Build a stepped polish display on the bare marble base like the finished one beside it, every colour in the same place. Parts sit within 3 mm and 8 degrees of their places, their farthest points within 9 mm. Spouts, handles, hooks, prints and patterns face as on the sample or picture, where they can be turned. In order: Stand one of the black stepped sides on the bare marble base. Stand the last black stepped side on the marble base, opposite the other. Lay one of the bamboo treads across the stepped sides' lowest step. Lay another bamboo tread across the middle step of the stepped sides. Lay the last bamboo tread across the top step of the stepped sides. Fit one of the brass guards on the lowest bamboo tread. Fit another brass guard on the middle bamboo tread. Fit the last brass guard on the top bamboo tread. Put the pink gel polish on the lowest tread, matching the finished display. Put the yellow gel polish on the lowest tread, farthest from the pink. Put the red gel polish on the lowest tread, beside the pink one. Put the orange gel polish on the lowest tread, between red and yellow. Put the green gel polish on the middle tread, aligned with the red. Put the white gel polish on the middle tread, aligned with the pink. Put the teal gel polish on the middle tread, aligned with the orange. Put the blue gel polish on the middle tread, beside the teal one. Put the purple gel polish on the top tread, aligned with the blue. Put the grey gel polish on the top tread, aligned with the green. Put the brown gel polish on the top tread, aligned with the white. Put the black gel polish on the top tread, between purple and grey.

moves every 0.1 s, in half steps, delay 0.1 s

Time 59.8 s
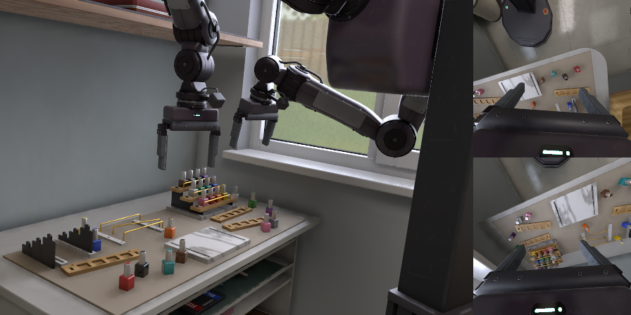C511 R510548560483596524425503434110e601530524 L477555489500600500418500443110e458432440

R429420516544468533500
R426414500546460535500
R429414479546452535500
R435424458545446530500e514454583
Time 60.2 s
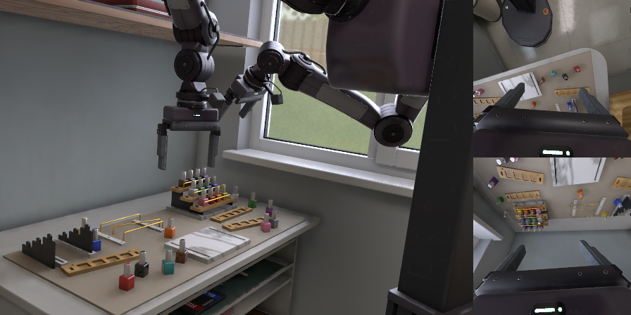C511 R493531562452575545444513418110e603525540 L477555489500600500418500443110e458432440

R448440442541442523500e512444585
R462458438537440516500e511438577
R478478440536440506500e509434572
R491498450534444497500e505428564
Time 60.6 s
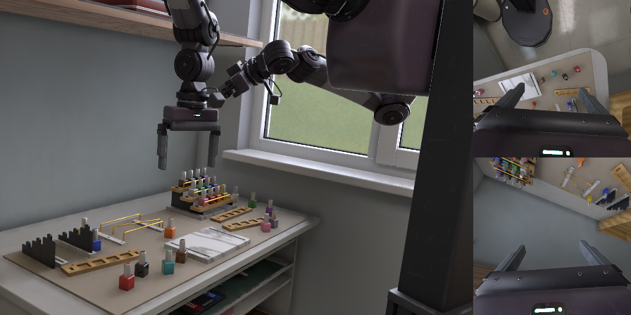C511 R482519550423553537480535408110e606513558 L477555489500600500418500443110e458432439

R506516461532446488500e506424559 L503498497
R522530473531448481500e509418556
R540544492529454475500e513414549
R557552511525458471500e519410544
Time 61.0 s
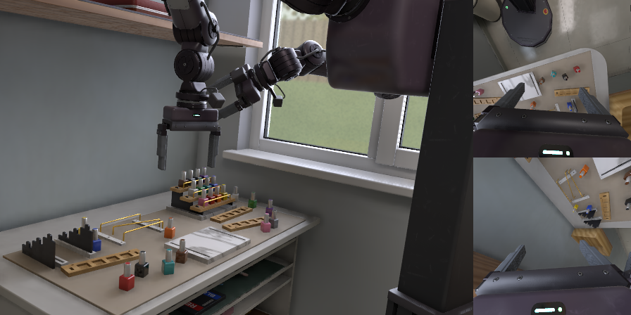C511 R484524543418555518521556420110e608496572 L477555489500600500418500443110e458433439

R573556530521464466500e524410537
R589556545517472462500e525410529
R599550557513478460500e528412521
R610542566510484457500e533416517
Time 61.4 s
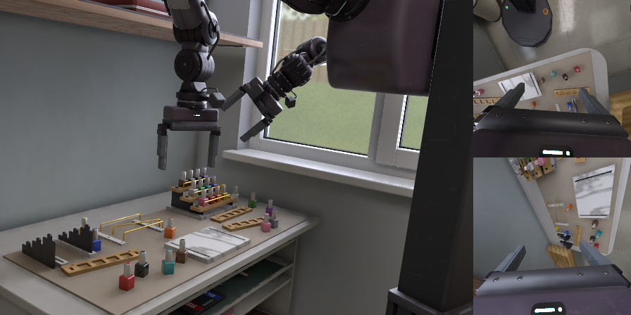C511 R501537550433573508554557438110e614476580 L477555489500600500418500443110e458433439

R617532571508492457500e530418511
R621522573503498458500e534426503
R620510569500502460500e533434498
R619502561498506464500e534440494
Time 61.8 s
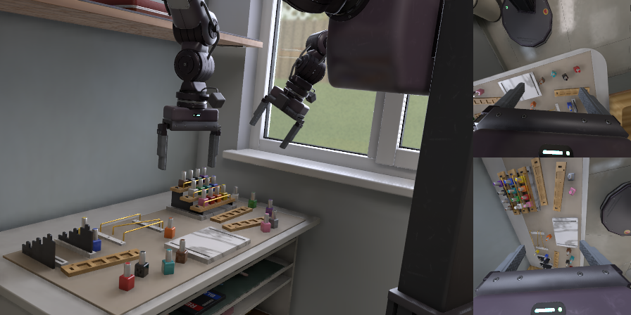C511 R527543566459591508573538443110e622459582 L477555489500600500418500443110e458432439

R617494553495510467500e535450491
R609488544495512470500e531454490
R598484534493512474500e526458488
R587484528493512477500e525466489
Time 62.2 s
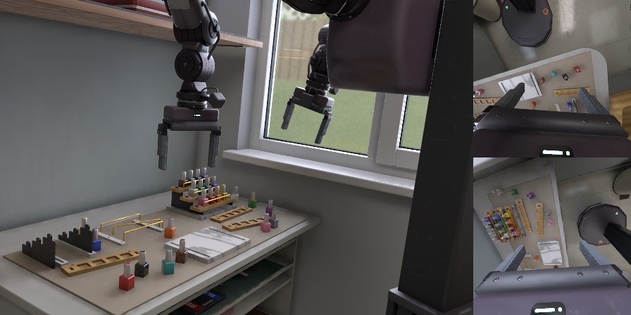C511 R552542577482598506575518437110e632447580 L477555489500600500418500443110e458433439

R575484520494512481500e521474490
R563484512494512484500e516480491
R551486507494510487500e512482492
R541488504495508491500e508488493
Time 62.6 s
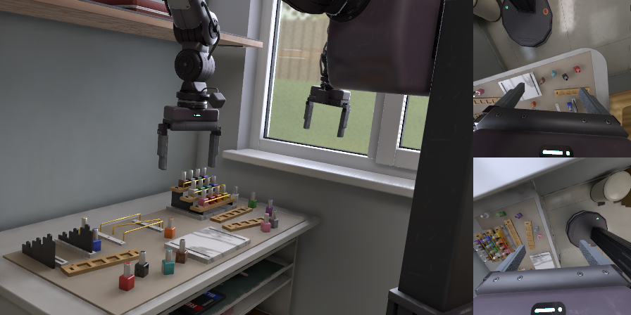C511 R567539581496600502571504429110e638440577 L477555489500600500418500443110e458433439

R528490502498506494500e505492496
R516494500499504496500
hold
hold
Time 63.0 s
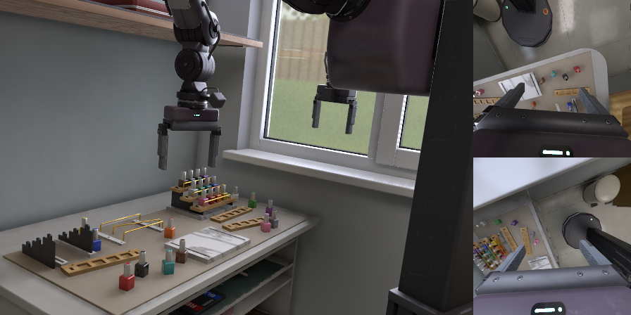C511 R572537582500600500568500426110e640438576 L477555489500600500418500443110e458433439

hold
hold
R503498497
R505498496
hold
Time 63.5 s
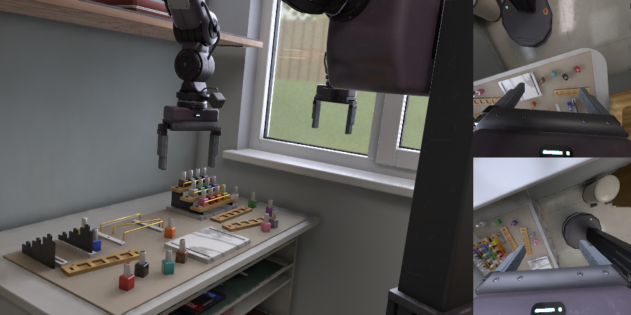C511 R572537582500600500568500426110e640438576 L477555489500600500418500443110e458433439

hold
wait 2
L500498497
L496496495
L491494492501502502500
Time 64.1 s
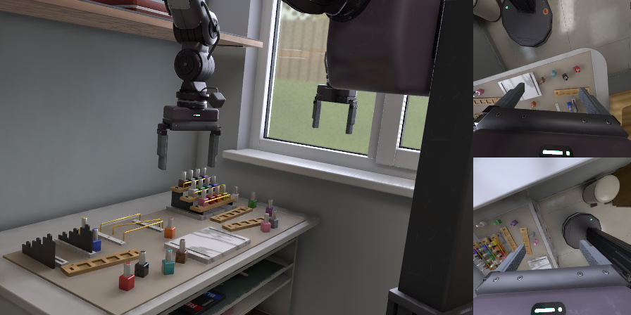C511 R573537582500600500568500426110e641438576 L477555489500600500418500443110e458433439

L487494490500504503500
L482492489500504503500
L480490489501504504500
L478490487501504504500e505490485
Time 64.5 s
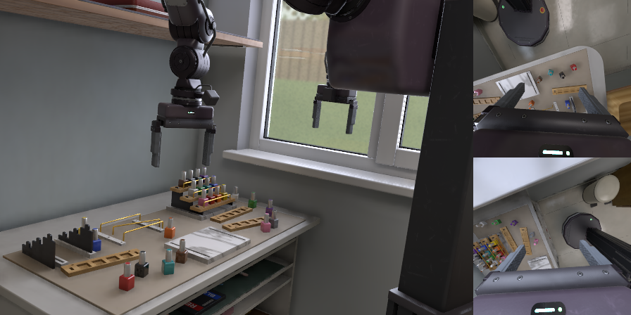C511 R573537582500600500568500426110e641438576 L473553487498600500416499445110e459432436

L476488484501506504500e507490484
L474486482501506502500e507494478
L475486480501506502500
L475488480503508503500
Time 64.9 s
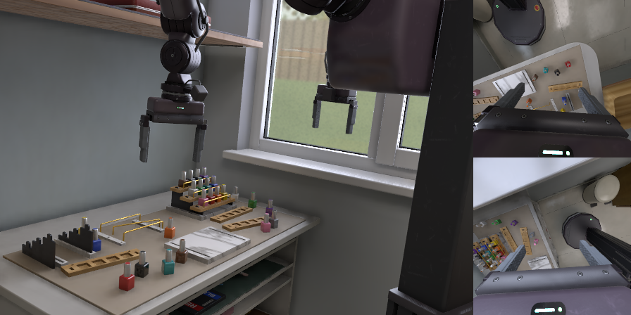C511 R573537582500600500568500426110e641438576 L468551484497600501414498449110e460431430

L476488478503510503500
L479488479501510502500
L482490479501510502500e508508467
L486492480503512500500e509514461
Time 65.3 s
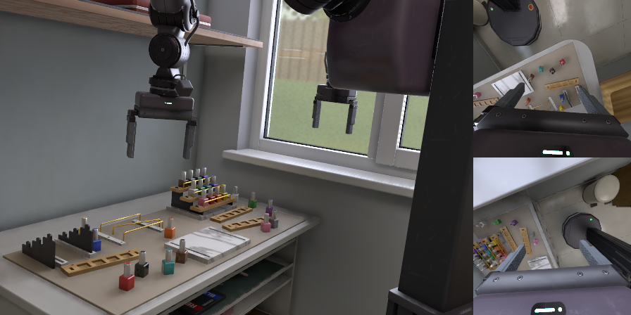C511 R572537582500600500568500426110e641438576 L462549480496600504411498455110e462430421

L491494484504516499500e509516461
L495494485506518498500e508520464
L502498487506518498500e507524462
L506500492507520496500e507532465
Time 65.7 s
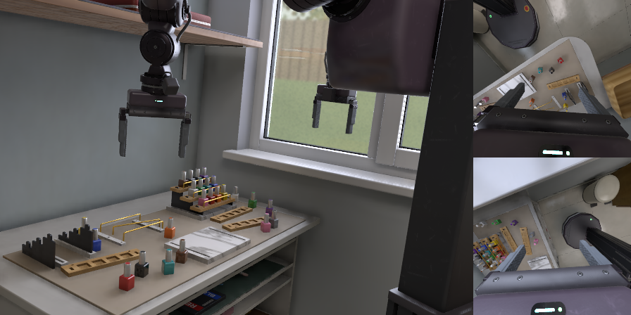C511 R572537582500600500568500426110e641438576 L460548477498600508406500467110e465434412

L511502498508524493500e505538466
L518504506509526495500e504542470
L525506510510528494500e502546477
L529506515510532494500e500550479
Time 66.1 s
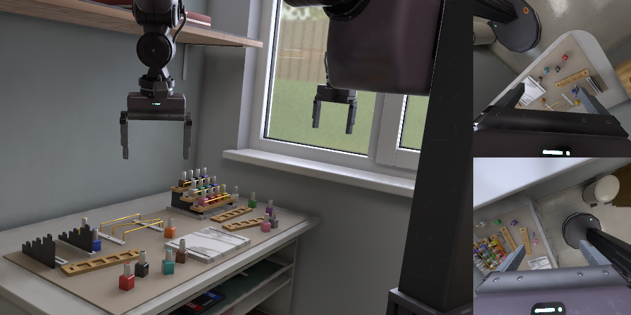C511 R572537582500600500568500426110e640438576 L463549478504599514401506485110e466441404

L532506522512534495500e497552487
L536506530515538495500e497554490
L539504533515540495500e493552498
L543502537515542495500e488552505
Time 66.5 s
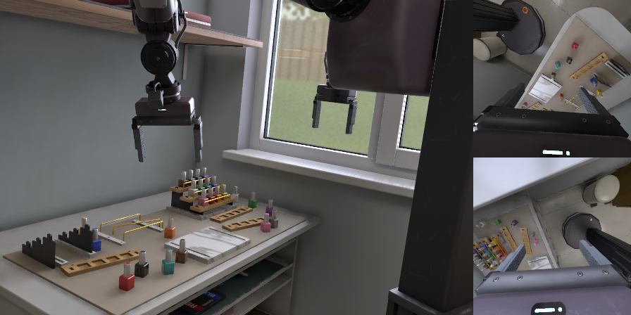C511 R572537582500600500568500426110e640438576 L470550483513597522402510514110e467450401

L544500539514546498500e488546513
L545498540516548500500
L546496542517550501500
L545494540515550503500e481538530
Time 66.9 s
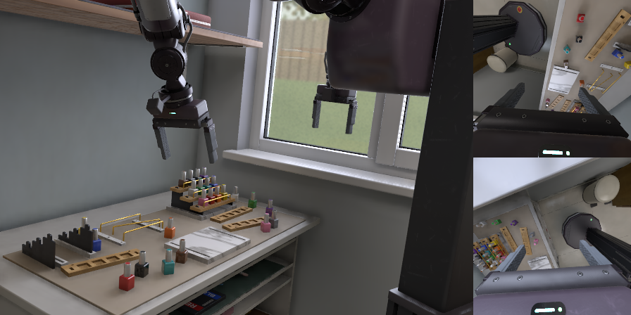C511 R572537582500600500568500426110e640438576 L479550492523594526413508549110e464460403

L544492539515552505500e480528535
L545488540516558507500e477522546
L541488536515558508500e478514545
L535488531513554510500e479506547
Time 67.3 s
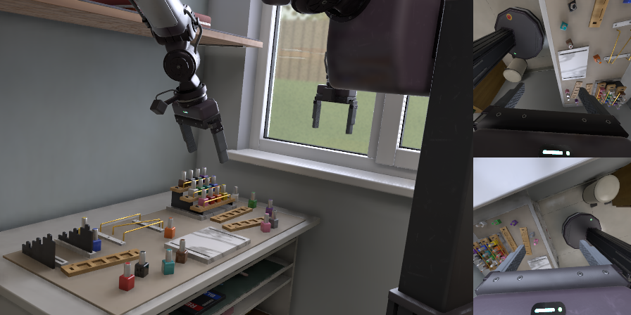C511 R572537582500600500568500426110e640438576 L488549501530592526440498580110e461466410

L531488524512552511500e481500548
L524488519510552512500e482496547
L519488516510552512500e484492548
L513488512509550513500e487488543
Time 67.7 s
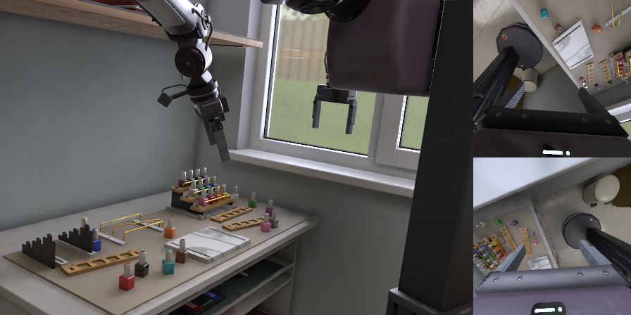C511 R573537582500600500568500426110e641438576 L494547506532592521478486596110e457466420

L508490509509548516500e487480546
L501490504506546516500e488474542
L496488501504544517500e493470538
L492490499502540517500e493472538
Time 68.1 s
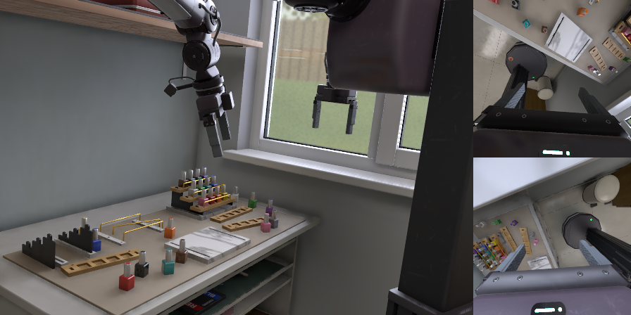C511 R573537582500600500568500426110e641438576 L495544508528595514516481597110e454462428

L487490498502538517500e497466537
L483488496500536516500e499466533
L480488496500534516500e501466528
L479490494497530515500e499468527
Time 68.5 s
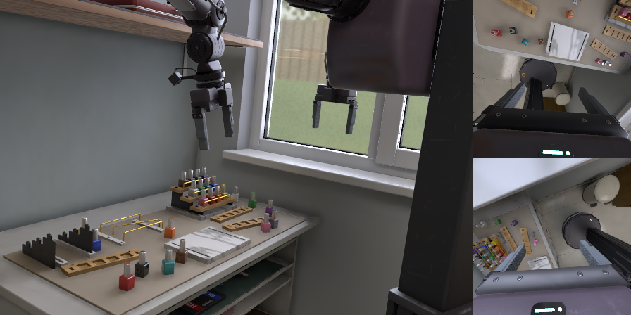C511 R573537582500600500568500426110e641438576 L491542508519598508546484587110e454455435

L478488493497526515500e502468524
L478488493498524513500e504466520
L478488493496522511500e503470516
L478488493496518511500e503478516
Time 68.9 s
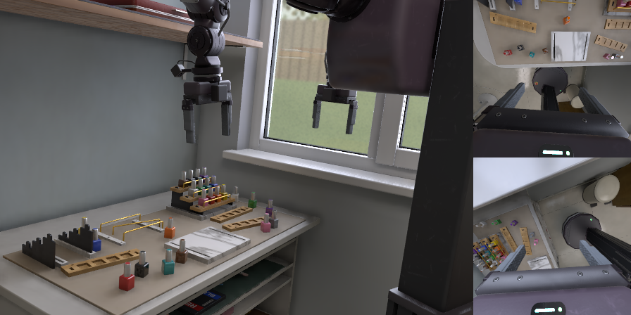C511 R573537582500600500568500426110e641438576 L486540507510599504564491576110e454447439

L481488493498516510500e505476512
L485490495499514508500e506478513
L488492495498512507500e503484510
L489494494497508505500e503488513
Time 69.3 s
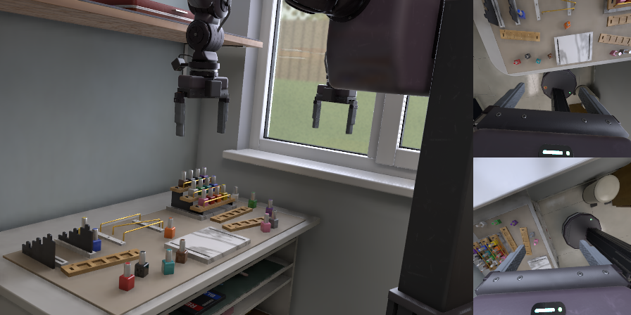C511 R573537582500600500568500426110e641438576 L482538506503600501573497568110e455442440

L492494497498504504500
L496496495500502503500
hold
hold
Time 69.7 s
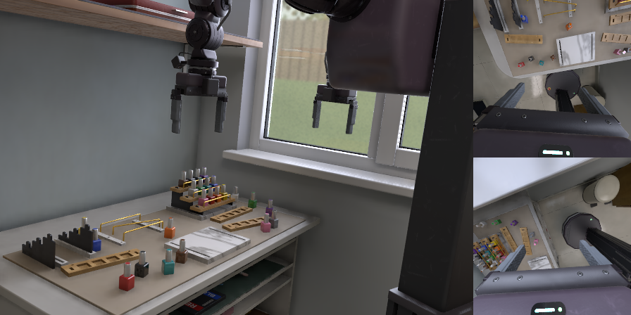C511 R573537582500600500568500426110e641438576 L480537506500600500575500566110e456440441

L502498499
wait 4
L503498495
hold
hold
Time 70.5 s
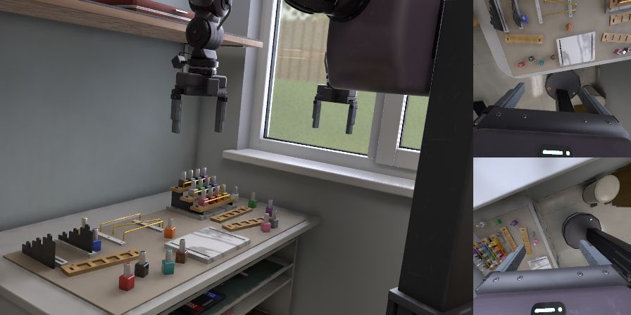C511 R573537582500600500568500426110e641438576 L480537505500600500575500566110e456440441

hold
R502500499 L502500499
R502508499e494508502 L502506499e501504507
R500518497e496518501 L502518499e501516507
R500528497e496530501 L502528499e500530506
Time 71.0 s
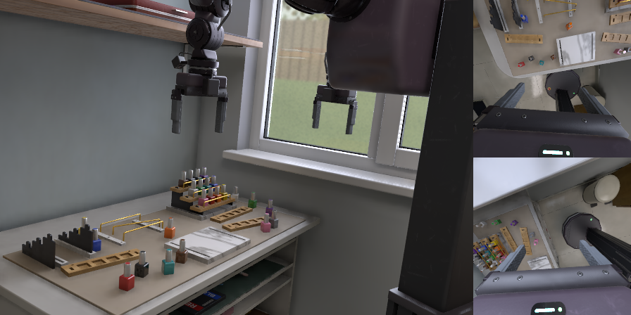C511 R573538582500600500568500426110e640439576 L480538505500600500575500566110e456441441

R502536499e496538501 L502536499e500538506
R502546499e494542502 L502546499e498542507
R502548499e494542502 L502548499e499542508
R502544499e494544502 L502544499e500542506
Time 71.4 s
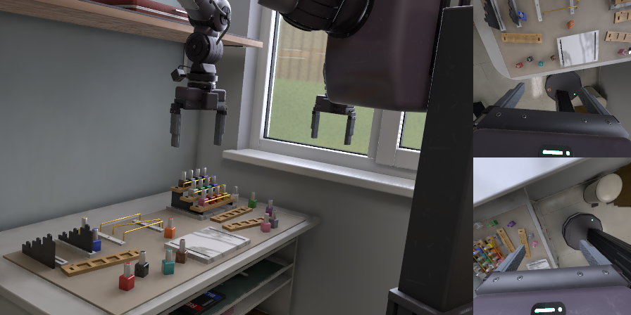C511 R572546582500600500568500426110e640447576 L480546505500600500575500566110e455449441

R502538499e496542501 L502540499e500542506
R503538497e496540501 L503540497e500540506
R503536497e496538501 L502536496e501538504
R502534499e496538501 L502534496e500538503
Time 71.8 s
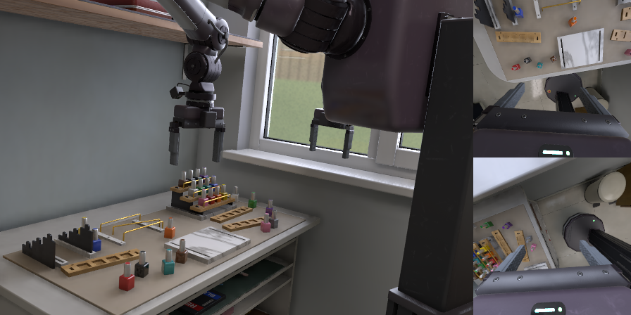C511 R573556582500600500568500426110e640456576 L480556505500600500575500566110e455458442

R502534499e496538501 L502534499e501536504
R502538499e496540501 L502536499e500538506
R500536497e496538501 L502536499e500538506
R502536499e496538501 L502538499e500538506
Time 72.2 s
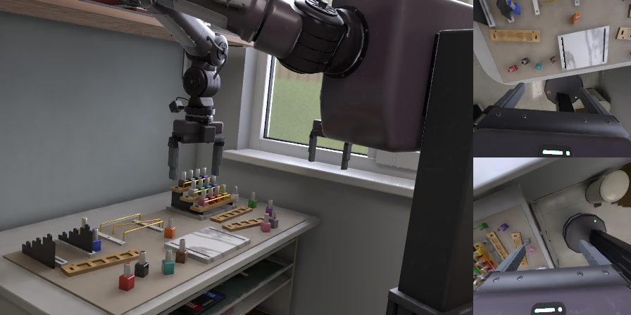C511 R573565582500600500568500426110e640465576 L480564505500600500575500566110e455467442

R502536499e496536501 L502536499e501538504
R502538499e496540501 L502538499e501540504
R500540497e496542501 L502540499e501542504
R503542497e496544501 L500542497e501544504
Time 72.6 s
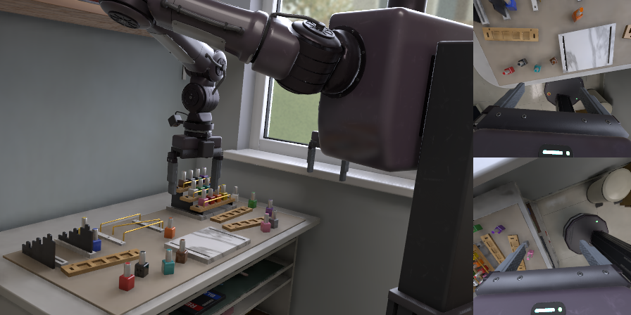C511 R572573582500600500568500426110e640473576 L480573505500600500575500566110e455475442

R502542499e496544501 L500542497e498544504
R502538499e496542501 L502538499e500540506
R502534499e497538500 L502534499e501538504
R502528499e499536498 L503528497e501536502
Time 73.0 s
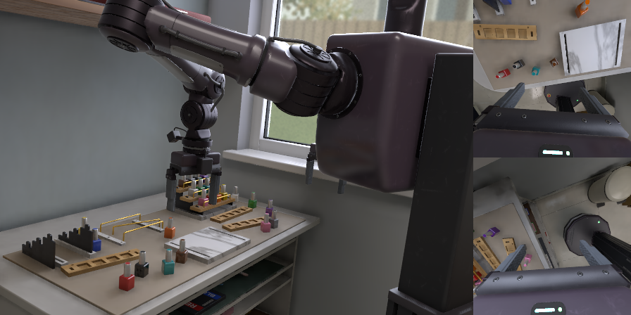C511 R573582582500600500568500426110e640483576 L480582505500600500575500566110e455485442

R500518497e497526500 L503518497e501526502
hold
hold
hold
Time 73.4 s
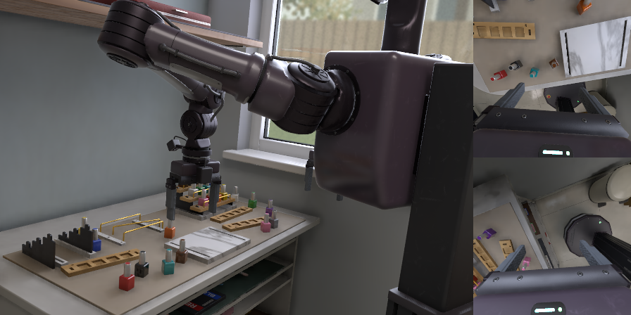C511 R572587582500600500568500426110e640488576 L480587505500600500575500566110e456490441

hold
hold
hold
B506500508
R503500497 B516501522
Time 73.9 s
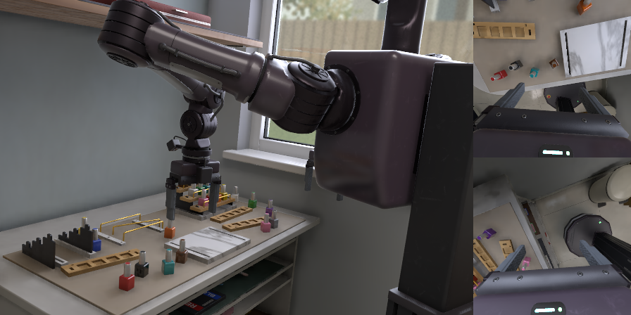C511 R572587582500600500568500426110e640488576 L480587505500600500575500566110e456490441

B527502538
B536503548
B540503553
B538503552
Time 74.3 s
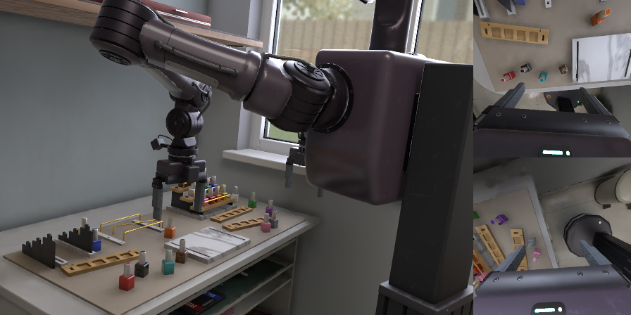C511 R554587588500600500575500434110e621488590 L470587502500600500568500573110e451490437

B532502545
B522501531
B511501515
L507496496
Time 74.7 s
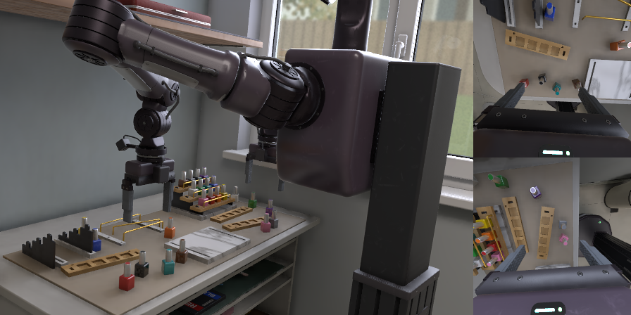C511 R526587594501600500583500445110e595488604 L455587498500600500558500582110e447490429

hold
hold
hold
hold
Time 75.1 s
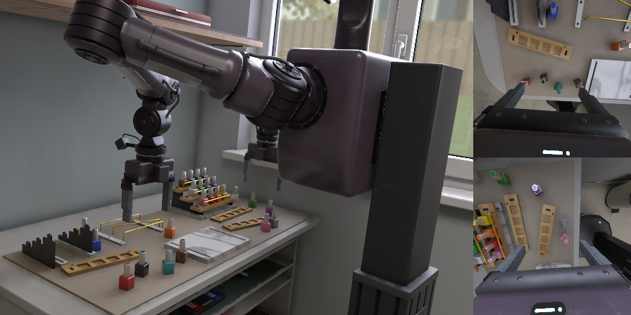C511 R527586593500600500584500445110e593488605 L455586497500600500557500582110e447490429

hold
hold
hold
hold
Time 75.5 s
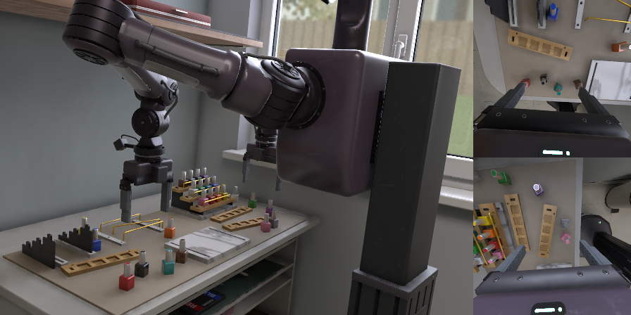C511 R526587594500600500584500445110e593488605 L454587497500600500557500582110e446490429

R491498511500500500460 L486500499500500500460
R477496522500500500460 L466500497500500500460
R462494538500500500460 L442502494500500500460
R449492551 L424502494
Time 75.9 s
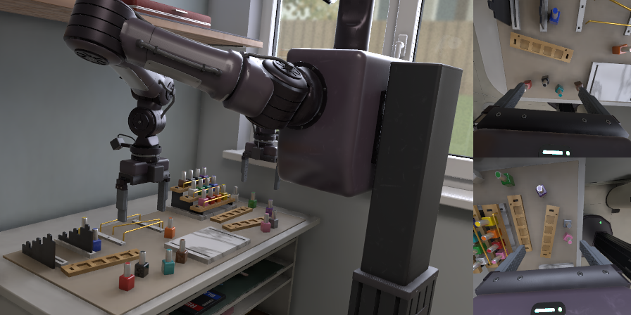C511 R524587596500600500584500445110e591488605 L451587497500600500557500582110e446490428

R443500557 L413502493500500500460
R445510555501500502461 L408502492500500500460
R454526548 L407502493501500502460
R468542536e453536501 L407502493500502503463
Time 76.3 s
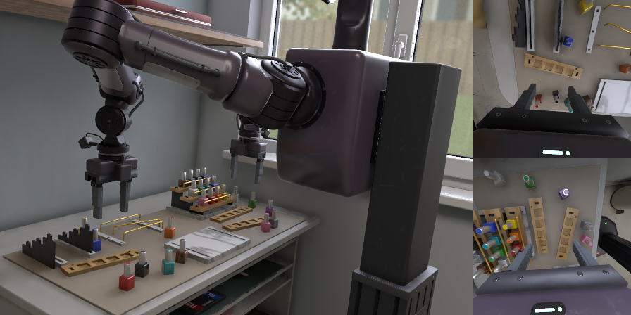C511 R511587608500600500584500445074e580489604 L432588496501600500557500582057e446492428

R481556521 L408502494e489512530
R490560513 L410502496e489512536
R497548505 L415504494e491502545
R502532499e489528502 L424506494e491506548
